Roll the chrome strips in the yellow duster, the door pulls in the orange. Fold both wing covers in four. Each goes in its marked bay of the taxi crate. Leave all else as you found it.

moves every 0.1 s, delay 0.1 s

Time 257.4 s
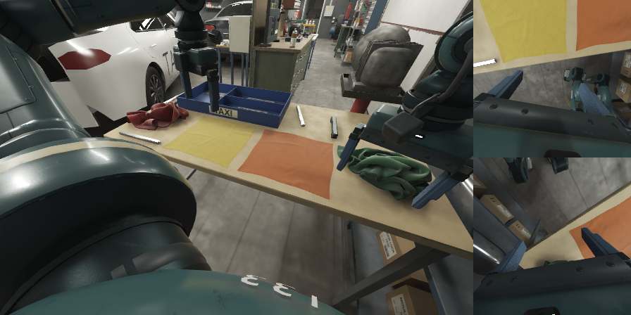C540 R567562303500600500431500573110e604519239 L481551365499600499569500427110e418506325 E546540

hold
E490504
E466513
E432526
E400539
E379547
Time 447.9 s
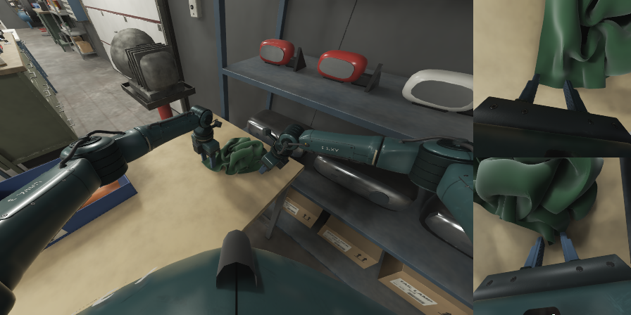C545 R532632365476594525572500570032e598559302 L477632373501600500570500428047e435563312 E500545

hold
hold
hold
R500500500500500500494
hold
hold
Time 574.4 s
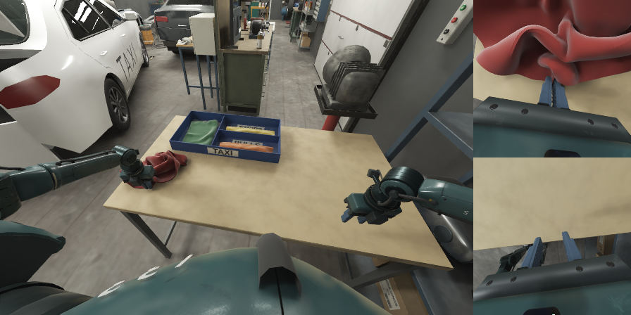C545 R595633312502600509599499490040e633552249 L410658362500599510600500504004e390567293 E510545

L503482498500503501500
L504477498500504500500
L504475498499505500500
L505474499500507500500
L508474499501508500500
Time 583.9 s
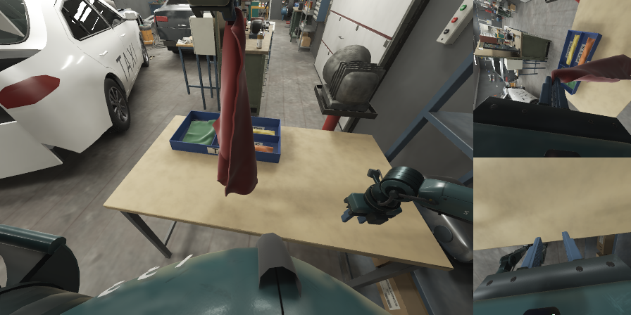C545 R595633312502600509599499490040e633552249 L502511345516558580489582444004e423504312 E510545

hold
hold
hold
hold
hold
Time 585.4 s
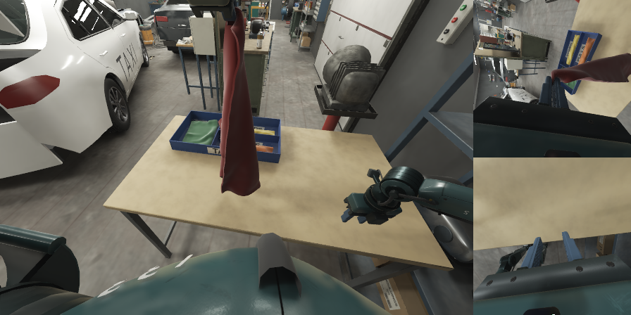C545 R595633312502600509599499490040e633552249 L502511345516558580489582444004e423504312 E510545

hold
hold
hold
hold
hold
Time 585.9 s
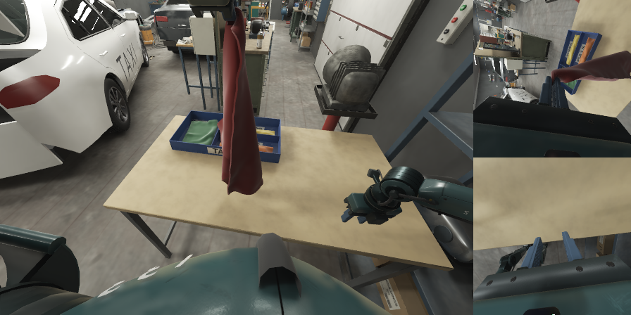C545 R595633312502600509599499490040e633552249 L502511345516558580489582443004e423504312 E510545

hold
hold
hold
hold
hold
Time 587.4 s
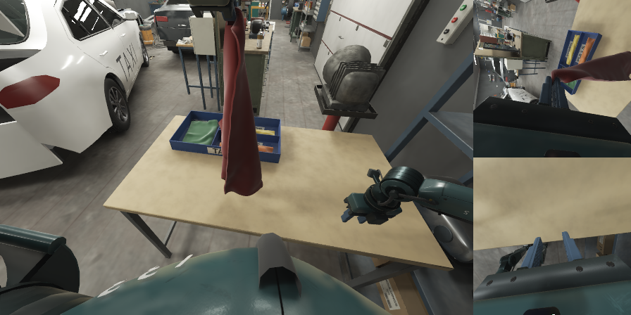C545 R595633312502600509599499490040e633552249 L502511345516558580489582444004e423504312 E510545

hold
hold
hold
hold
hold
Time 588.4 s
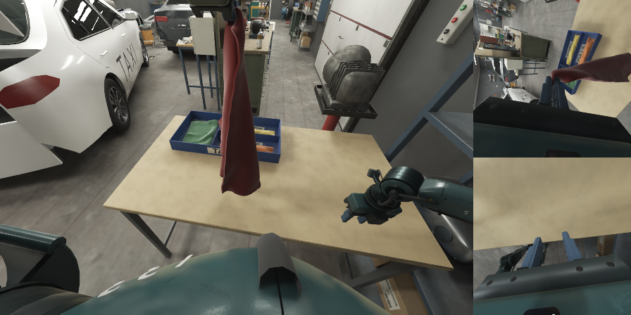C545 R595633312502600509599499490040e633552249 L502511345516558580489582444004e423504312 E510545

hold
hold
hold
hold
hold
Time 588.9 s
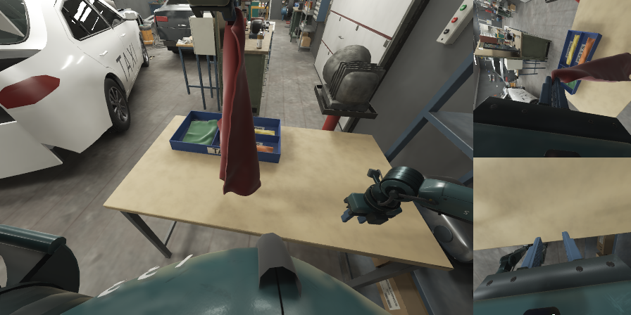C545 R595633312502600509599499490040e633552249 L502511345516558580489582443004e423504312 E510545

hold
hold
hold
hold
hold
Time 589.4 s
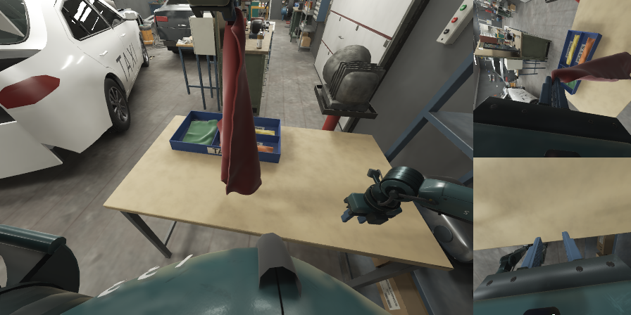C545 R595633312502600509599499490040e633552249 L502511345516558580489582444004e423504312 E510545

hold
hold
hold
R499500500 L504500499
R497499500 L508501498
R495499500500501500500 L514501496
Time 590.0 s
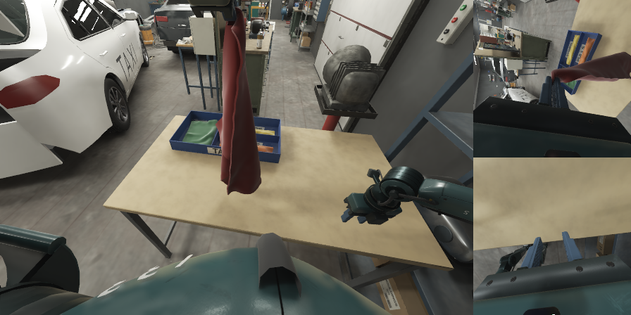C545 R595633312502600509599499490040e633552249 L503511345516558580489582443004e424504312 E510545

R494499500 L518501494
R493499499499502500500 L522501492
R492499499 L524502491e521487498
R491498500499502500500 L524504491e521487497
R491498500 L524507491
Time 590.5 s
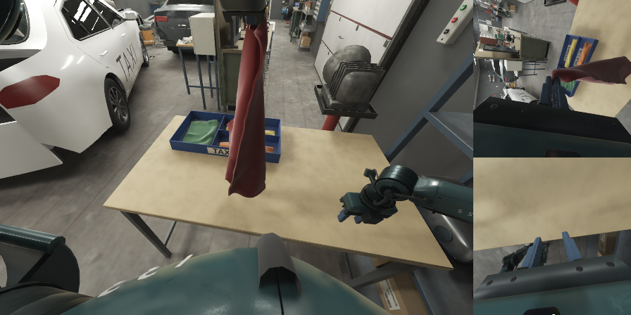C545 R591633312502600508599499487040e632552251 L514512341516557580489582444004e436499312 E510545

R491498500500502501500 L522511491
R492499500500502501500 L520515492500500501500e519494498
R491499499 L517519493499500501500e514492496
R491498499499501500500 L513521495e510497499
R491498500499502500500 L505524499497501500500e504506504
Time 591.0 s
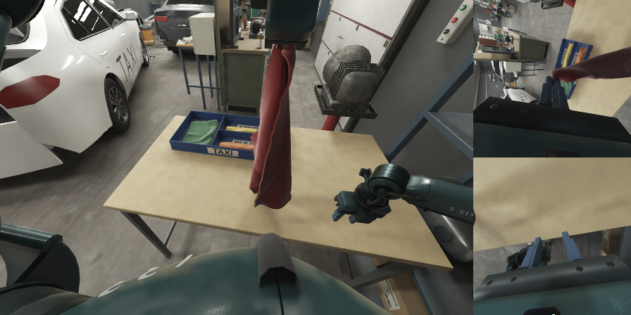C545 R587632312501600507599500485040e632553253 L524519337515558580489581443004e444497311 E510545

R491499500499502500500 L499526503496501501500
R491499500500502500500 L494526506495500501500
R491498500500502500500 L491525507496500501500
R491498500 L488523508496500501500
R491498500499501500503 L487522509496500501500
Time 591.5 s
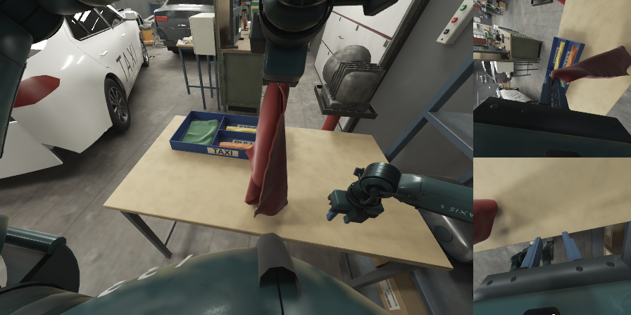C545 R581631312501600506598500481040e630554257 L523534338515564575487577437004e441503316 E510545

R491498500499502500500 L486521510496500501500
R491498500 L485520511496500501500
R491499499500501501500 L484518511497500501500
R492499499499502501500 L483517511497500501500
R491498499499502500500 L482517512497500500500
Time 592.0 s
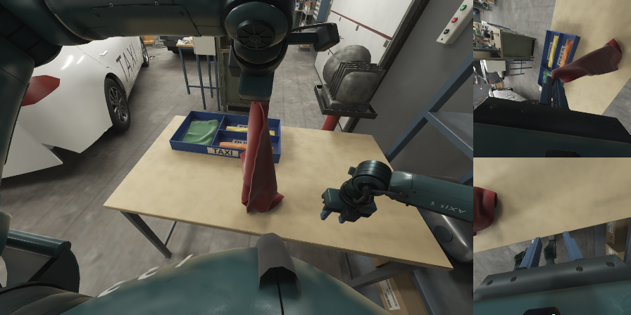C545 R577630312501600505598500478043e629554260 L515545344514569571486572432004e432511318 E510545

R491498500499502500500 L482517512497500500500e480510499
R491498500 L482517512497500501500
R492499500500502500500 L482516512497500501500
R491499499500502500500 L482516512497500501500
R491499499499502500500 L482517511497500500500
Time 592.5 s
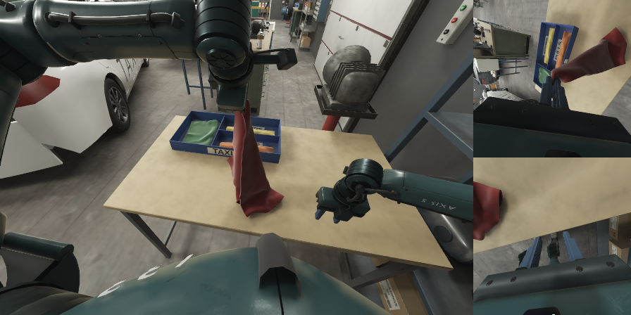C545 R572629312501600504597500475043e627555262 L506553350513573567486568428004e424516317 E510545

R491498500 L482517511497500500500
R491498500499501500500 L483516512497500501500
R491498500500502501500 L483516512497500501500
R492498500500502501500 L482517512
R491499500500502500500 L482517512498500500500
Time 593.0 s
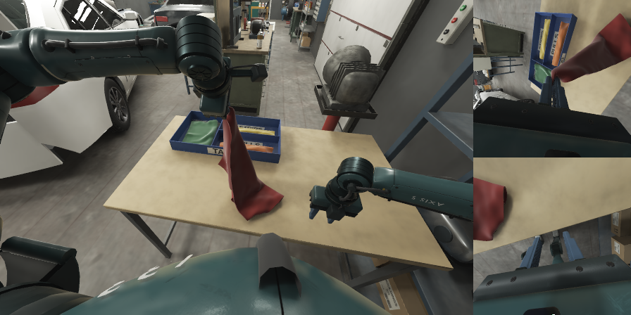C545 R567628312500600503596500472043e625556266 L496563357512577563485564425004e414523315 E510545

R491499500499502500500 L482516511497500500500
R491498499 L482516512497500501500
R492498499499501500500 L482517512497500501500e488506494
R491498500500502500500 L483517511497500501500
R491499500500502500500 L482516511497500501500
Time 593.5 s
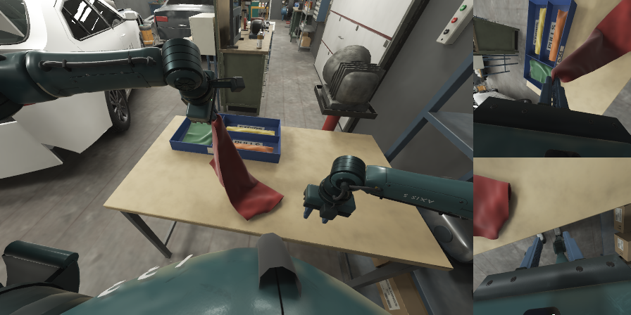C545 R563628311500600501595500469043e623557268 L488571363512580559484560422004e408527313 E510545

R491499500499501500500 L482517511497500501500
R491499500499502500500e496498507 L482516512497500500500
R491498500 L482516512497500500500
R491498499500502501500 L483516511497500500500
R492498499 L484515510498500501500
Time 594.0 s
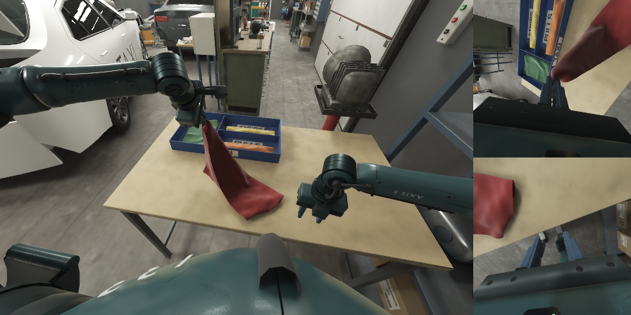C545 R558627311500600501594500466043e621556272 L478580369511583555484556419004e403532310 E510545

R494499500499501500500 L486513509498500501500
R495499500499501500500 L489510507
R496499500 L493506505499500500500
L496503502
hold
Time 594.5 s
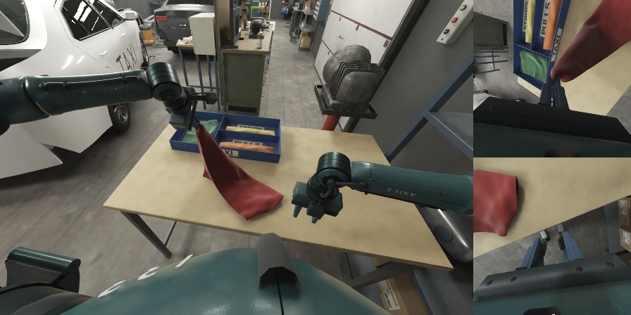C545 R555626311500600500593500464043e619557274 L472586373510585552483553417004e400535309 E510545

hold
hold
hold
L496498504
L489497510
L481496516
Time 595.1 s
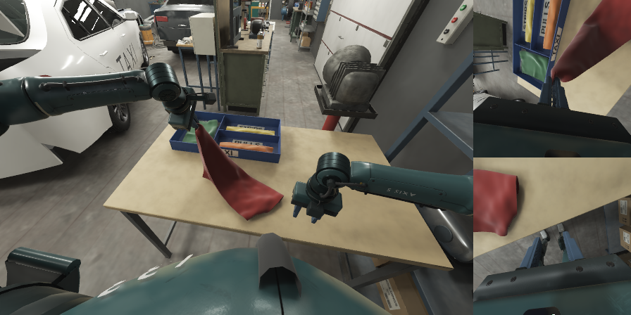C545 R555626311500600500593500464043e619557274 L471586374510585552483553417004e400535309 E510545

L477495520501499499500
L474494522502499499500e492497493
L475494521502500500500
L474493521502500500500
L475494521
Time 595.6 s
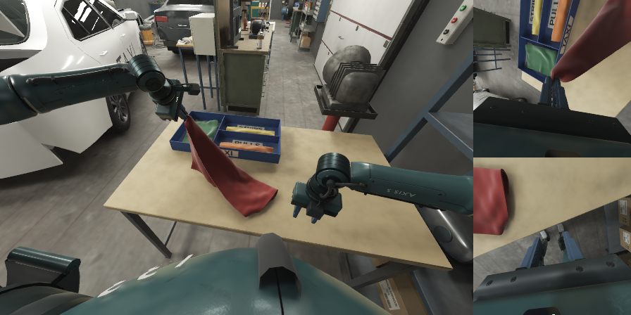C545 R555627311500600500593500464043e619557274 L459584385511583554484555418004e396535306 E510545

L480495518501500500500
L486497513501500500500
L493498506
hold
L499499500
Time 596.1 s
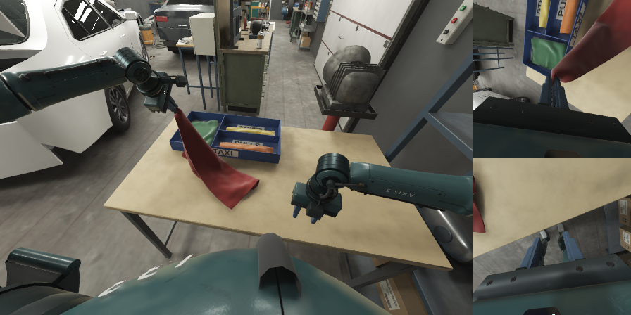C545 R555627311500600500593500464043e619557274 L450582393511582556484557419004e395535305 E510545

hold
hold
hold
hold
hold
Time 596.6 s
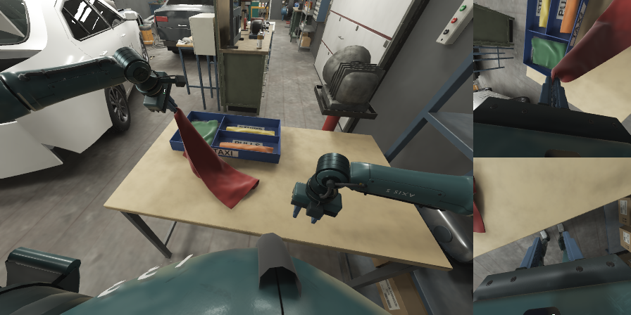C545 R555627311500600500593500464043e619557274 L450582393511582556484557419004e395535305 E510545

hold
hold
hold
hold
hold
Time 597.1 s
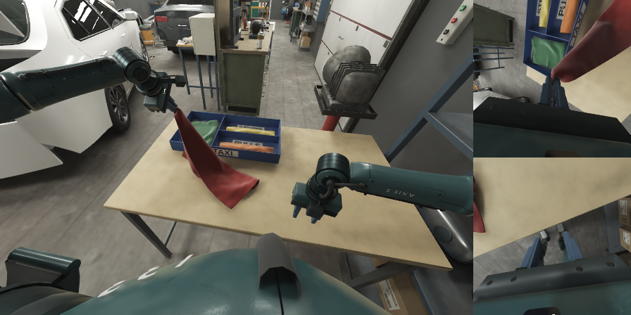C545 R555627311500600500593500464043e619557274 L450582393511582556484557419004e395535305 E510545

hold
hold
hold
hold
hold
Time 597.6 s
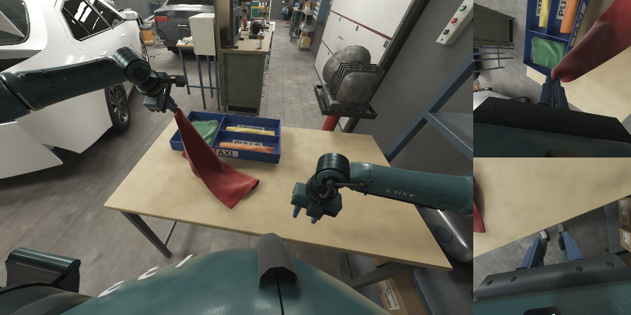C545 R555627311500600500593500464043e619557274 L450582393511582556484557419004e395535305 E510545

hold
hold
hold
hold
R494501503500501500500
R488502506500502500500
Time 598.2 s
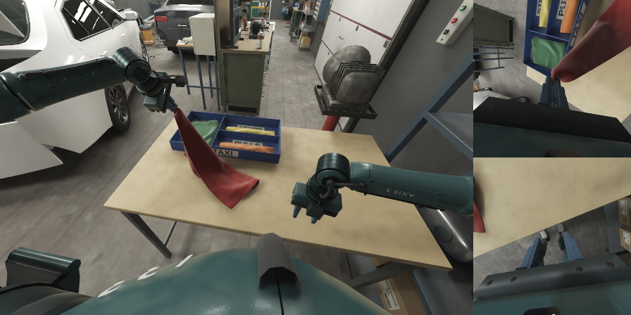C545 R555627311500600500593500464043e618557275 L450582393511582556484557419004e395535305 E510545

R481504510500503500500
R474505513500504500500
R468506515500505500500
R465506517500505499500
R463506518501506499500
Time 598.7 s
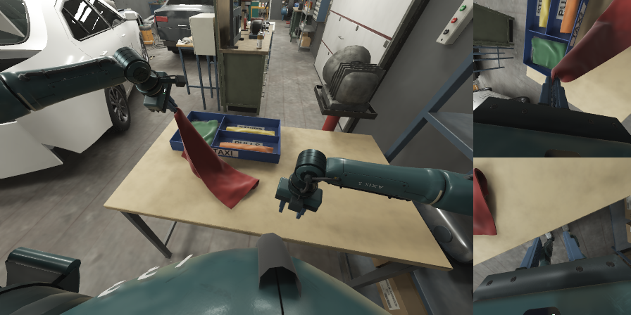C545 R543629317500600500591500458043e609561283 L450582393511582556484557419004e395535305 E510545

R462506519501506500500
R463507518500506501500
R463507518500506500500
R463508518501506500500
R464509519501505500500
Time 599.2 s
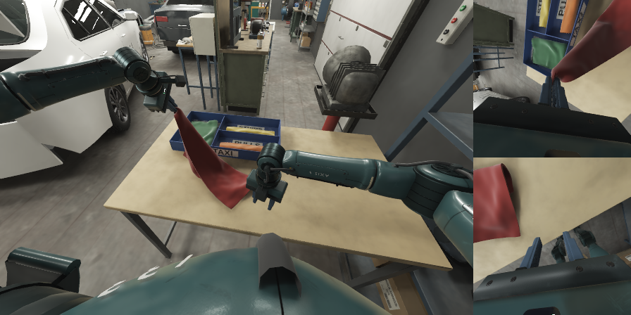C545 R523632327500600499586499448043e590565294 L450582393511582556484557419004e395535305 E510545

R466513519501505500500
R467517519501504500500
R469521518501504500500
R471522518501504500500
R473521517501503501500
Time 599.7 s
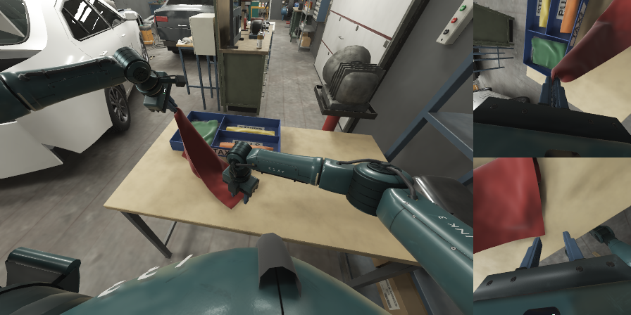C545 R505640337501600500581499441043e567570298 L450582393511582556484557419004e395535305 E510545

R477518515501503501500
R483513511
R488509508501501500500
R494505504
hold
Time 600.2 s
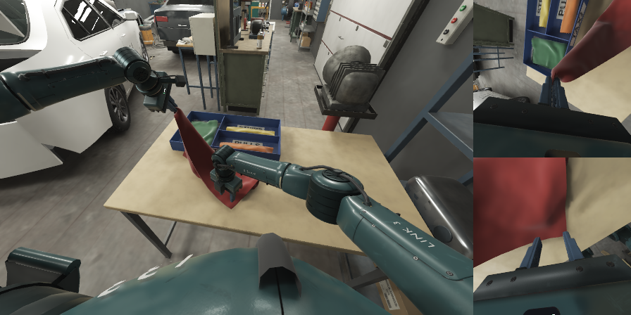C545 R494649344500600500578500437043e547573296 L450582393511582556484557419004e395535305 E510545

hold
hold
R500507499 L500500500
R500514498
R500517497
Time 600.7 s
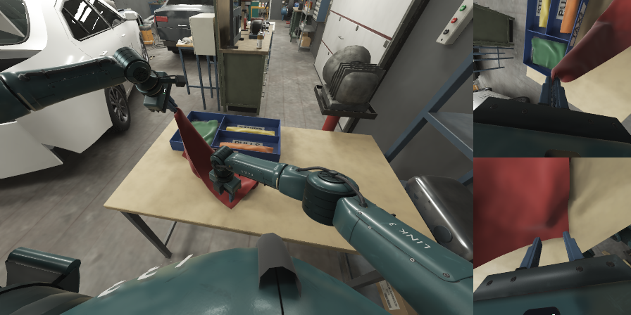C545 R494650344500600500578500437043e547573296 L450582393511582556484557419004e395535305 E510545

R499515498
R499510499
hold
hold
hold
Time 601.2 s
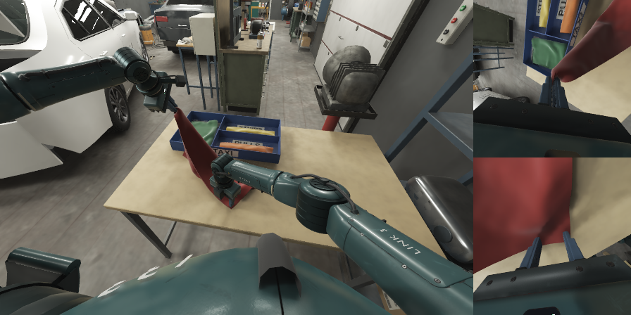C545 R493656343500600500578500437043e544576294 L450582393511582556484557419004e395535305 E510545

hold
R500501500
R500503500
R500504499
R500504500
R500504500
R500504500
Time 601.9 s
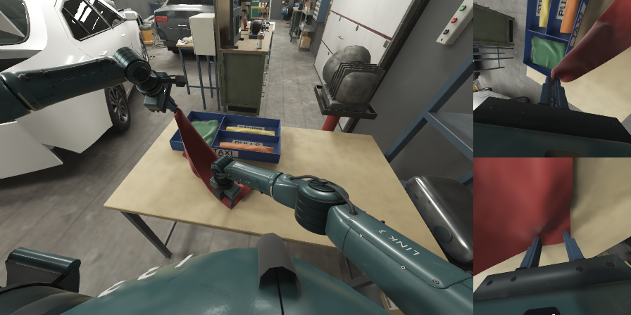C545 R493658343500600500578500437043e543576293 L450582393511582556484557419004e395535305 E510545

R500500500
hold
hold
hold
hold
hold
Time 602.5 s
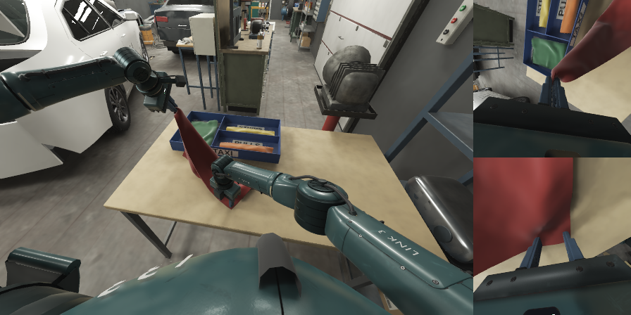C545 R494658343500600500578500437043e543576293 L450582393511582556484557419004e395535305 E510545

R500500500
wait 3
R500501500
R500502500
R500503500
R500503500
R500503500
hold
R500504499
hold
hold
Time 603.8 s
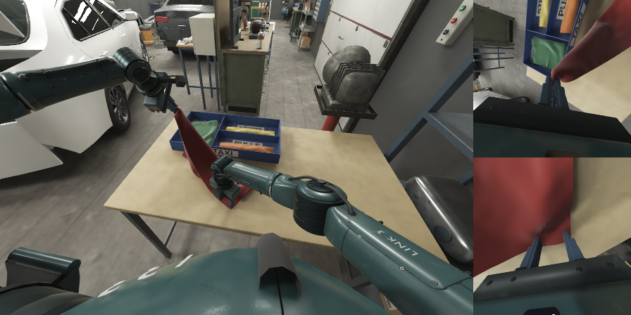C545 R493658344500600501578500437043e543576293 L450582393511582556484557419004e395535305 E510545

R500503500499500500497
hold
R499503500500500500493
R499503501
R499504501499500500495
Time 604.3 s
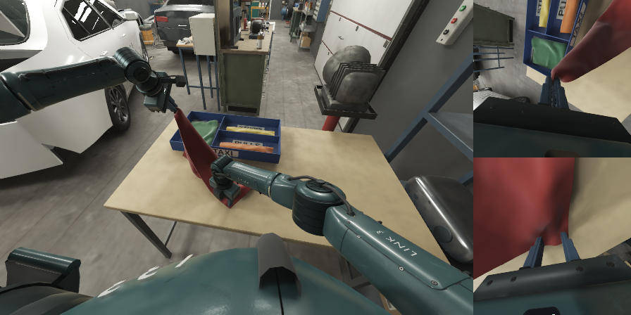C545 R493658344500600501578500437034e542576293 L450582393511582556484557419004e395535305 E510545

R499503501
R499503501500500500494
hold
R500504501500500500495
R499504501
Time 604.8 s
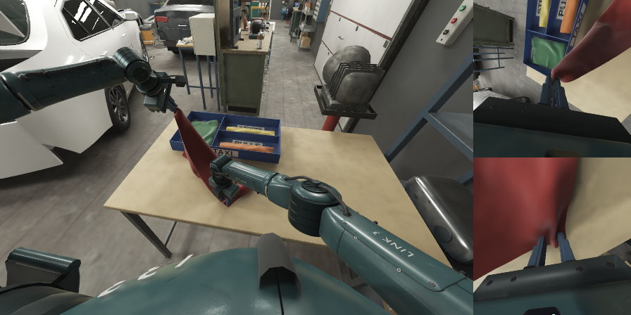C545 R492658345500600500578500437020e539576293 L450582393511582556484557419004e395535305 E510545

hold
hold
R500503500
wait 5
R499503500500500500495
hold
R500503500
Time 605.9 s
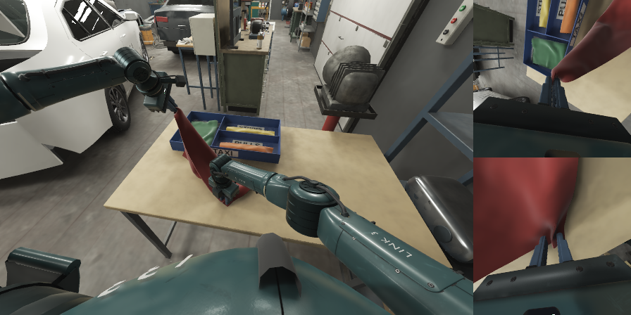C545 R492658345500600501578500437015e538576292 L450582393511582556484557419004e395535305 E510545

hold
R501504500499500500495
R501504499
R501503499500501500496
hold
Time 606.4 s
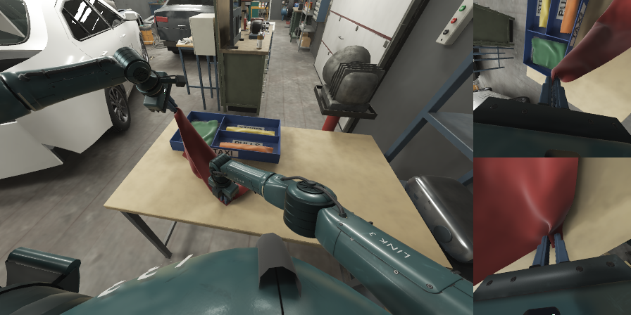C545 R492658345500600500578500437009e538576292 L450582393511582556484557419004e395535305 E510545

R501504499500500500497
R501503499
R501503499499500500497
hold
hold
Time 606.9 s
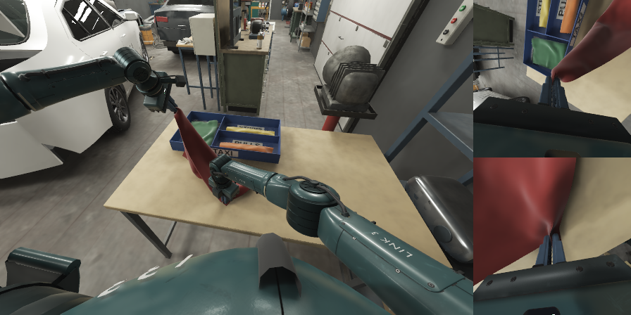C545 R492658345500600500577500437005e538576292 L450582393511582556484557419004e395535305 E510545

hold
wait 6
R502499498500499500500 L501499498
R505493497 L502497495
R508484495500498501500 L504495491499500500500
R509476494499498501500 L506493488
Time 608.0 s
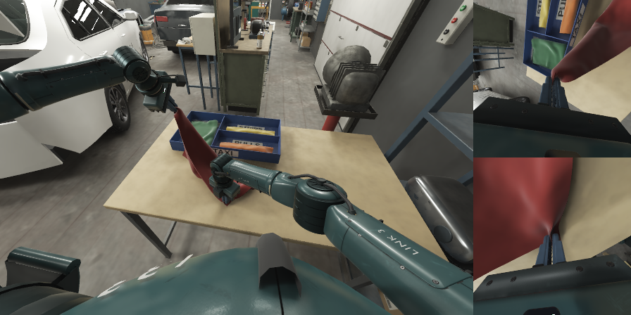C545 R493656344500600500578500438004e542575293 L450581391511582556484557419004e395535305 E510545

R512471492499497500500e532485512 L507492486498500501500
R514468491499497500500 L507492484
R518468490500496500500 L508491483498500500500
R521469490501496499500 L508491482498500500500
R522470491501496499500 L509492482498500500500
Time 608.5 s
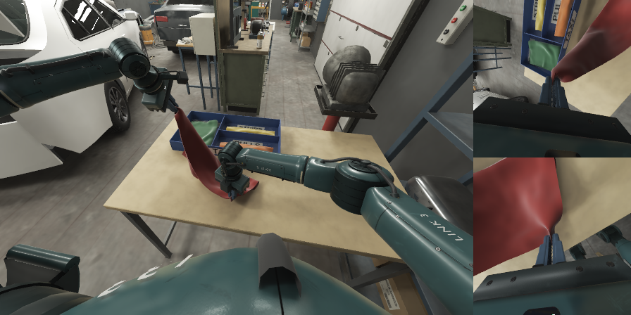C545 R501640339499600501582501443004e561569299 L454576383510584553484554418004e394533303 E510545

R523471491501496499500 L508492482
R524472491501496499500 L508493483498500500500
R523472491501496499500 L508493483
R523472491501496500500 L509493482498501501500
R524471491501495499500 L508493482
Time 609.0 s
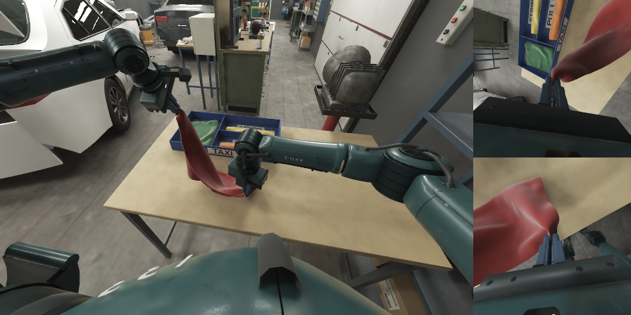C545 R513624334501600504586502449004e579560299 L458572374510585551484552416004e392532302 E510545

R524472491502495499500 L509494482498500500500
R523472491502496499500 L509494482
R523472491501496499500 L509493482498500500500e500493499
R524472490501496499500 L508493482
R524472490501496500500 L508494482498500501500
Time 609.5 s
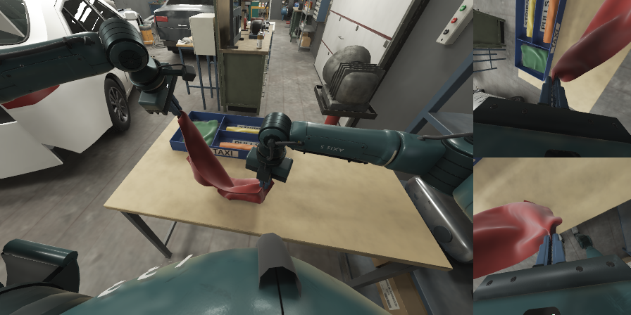C545 R527607329502600509590502456004e596550294 L463568363510587549483550415004e392529301 E510545

R524473490501495499500 L508494482
R524474490502495499500 L508494481498500500500
R525474489503496499500 L508495481498500500500
R527474489504496498500 L507496481
R527475489504496498500 L508496481498500500500
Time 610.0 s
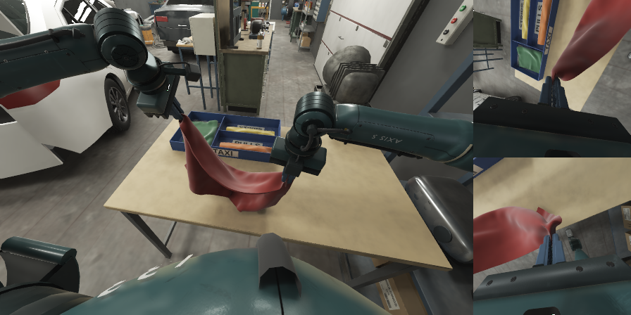C545 R541593323502599514593503464004e609543286 L467566353509588547483548414004e393527301 E510545

R527476489504496498500 L507496480497500500500
R527476489504496498500 L507496480497501501500
R527476488504496498500 L506497480497500501500
R527476488505496498500 L506497480497500500500
R527477488504496498500 L505497480497500500500e502493499
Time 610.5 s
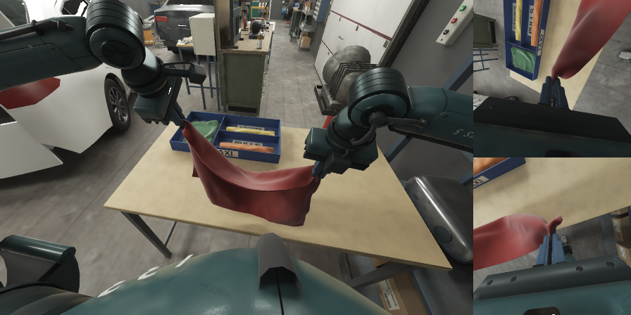C545 R554581317504598522595502470004e619538276 L470564343508590543483544412004e393526301 E510545

R527477488504496498500 L505498480497500501500e502492500
R527477488504496498500 L505498479497500501500
R527477489504496498500 L506498480497500500500
R524479490504496498500 L505498482497500500500
R521481491504497498500 L504498484
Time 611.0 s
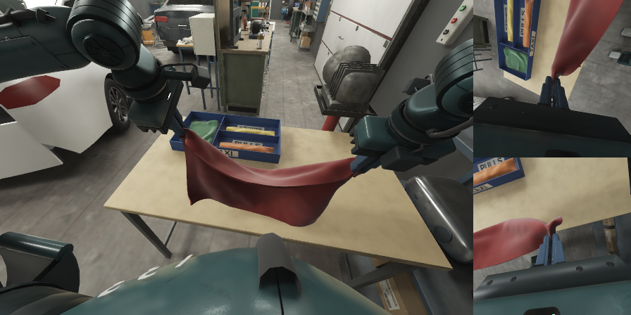C545 R569569310506595530597501478004e629534261 L473562332508592539483540410004e395523302 E510545

R516486493503498499500 L503499488498500501500
R511490495501498499500 L502499492
R506495498 L501500496
hold
hold
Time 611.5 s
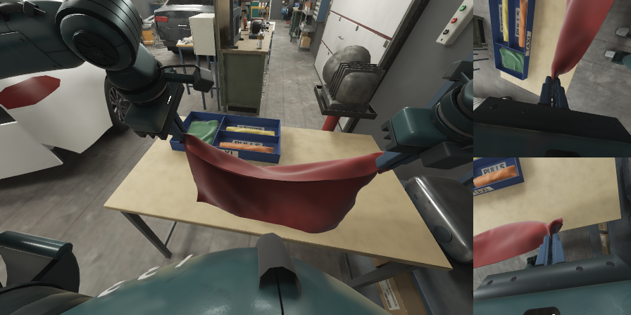C545 R575563307506594533598500481004e633533251 L474562327507593537482538409004e396521302 E510545

hold
hold
hold
hold
hold
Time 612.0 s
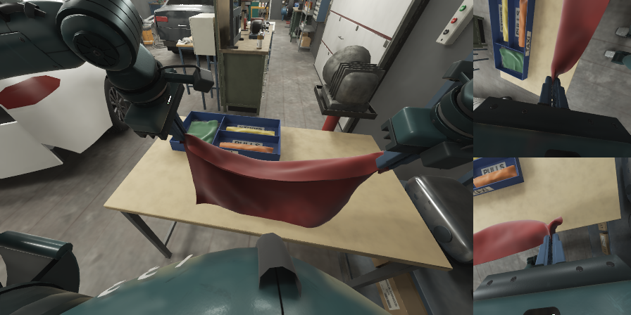C545 R575563307506594533598500481004e633533252 L474562327507593537482537409004e396521302 E510545

hold
hold
hold
hold
hold
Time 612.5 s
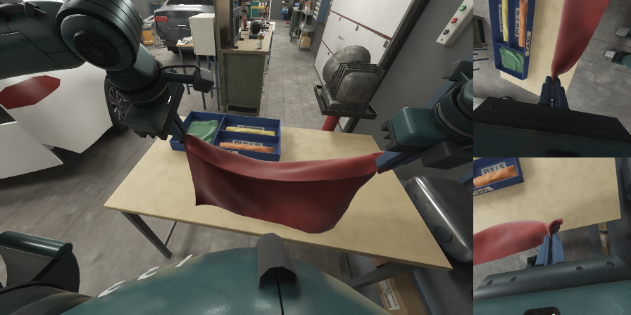C545 R575563307506594533598500481004e633533252 L474562327507593537482537409004e396521302 E510545

hold
hold
hold
hold
hold
